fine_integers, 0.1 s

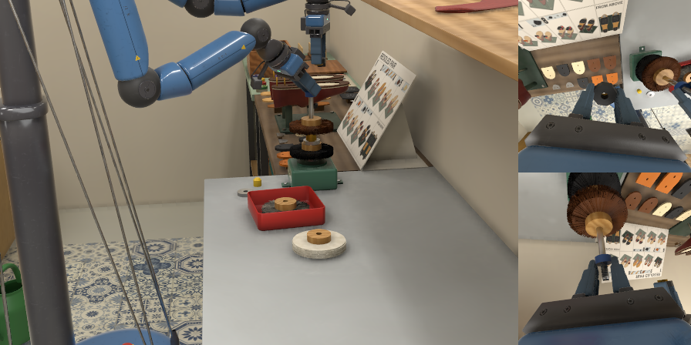R 599 -85 261, 69 17 -70, -24 97 0, 25. L 680 77 308, 0 0 -100, -54 -84 0, 38. Base. Camera -57 -1913 682, 25 91 -32, 96 -28 -4
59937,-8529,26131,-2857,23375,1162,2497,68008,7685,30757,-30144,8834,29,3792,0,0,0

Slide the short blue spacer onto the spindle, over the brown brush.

59867,-8516,25987,-2859,23413,1159,0,67951,7656,30824,-30140,8833,17,2849,-19,8,0
